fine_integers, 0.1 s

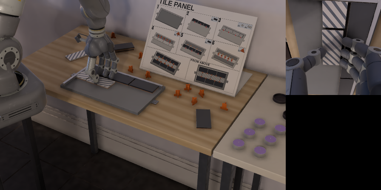R 465 121 45, 0 0 -100, 93 36 0, 35, tips 0 -30 176, 30 28 178, 0 28 178, -30 28 178. Base. Camera -239 -1129 906, 49 67 -56, 80 -60 -2
46498,12072,4487,-17700,-25927,24,3479,0,-3032,17563,3034,2772,17797,0,2777,17794,-3034,2782,17789,0,0,0

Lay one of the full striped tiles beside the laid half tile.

46695,12984,5998,-17161,-26352,-84,3562,0,-3137,17562,3034,2806,17808,0,2810,17806,-3034,2815,17801,15,0,-3
